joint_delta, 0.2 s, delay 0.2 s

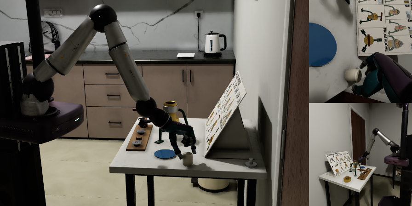R joints -27 47 -12 108 -33 -26 -15, 582 178 47, 46 -23 -86, 45 89 0, 33, tips 15 13 124, 15 80 125, 7 43 74, -10 40 66, -21 39 59. Torso joints 749. Base. Camera 1043 -1085 630, -41 87 -28, 91 42 -3

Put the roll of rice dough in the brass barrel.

R498505498499505496497498t500503500i500495500m500500500r500500500l500500500 B500500500
